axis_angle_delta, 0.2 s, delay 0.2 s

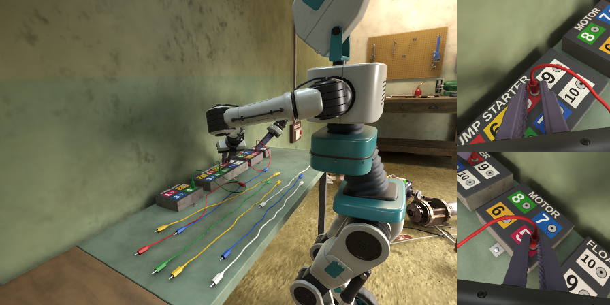R 559 -319 73, 55 46 -70, 64 -77 0, 13. L 607 -53 72, 56 -44 -70, -64 -77 -4, 19. Base. Camera -111 942 450, 55 -79 -27, -83 -56 -7

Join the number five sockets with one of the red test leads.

right position: 0.0 0.0 -0.3; rotation: -0.37 0.91 0.17 0.3; gripper: 0.0
left position: 0.2 -0.1 0.3
base: 0.0 0.0 0.0
